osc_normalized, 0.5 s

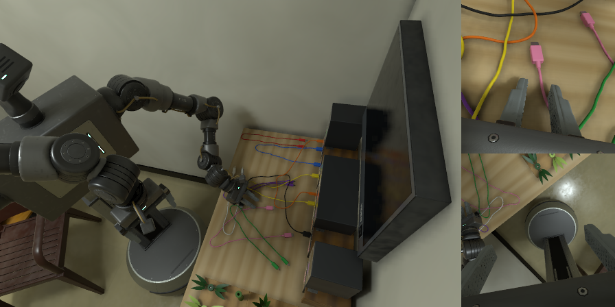R 455 40 468, 0 0 -100, 1 -100 0, 110. L 474 380 25, 73 22 -65, 29 -96 0, 27. Base. Camera 835 32 1084, -47 37 -80, 74 66 -13

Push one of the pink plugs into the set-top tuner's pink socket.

[0.000, 0.000, 0.000, 0.000, 0.000, 0.000, -1.00, 0.052, -0.012, 0.156, 0.002, -0.001, 0.284, 0.51, 0.000, 0.000, 0.000]
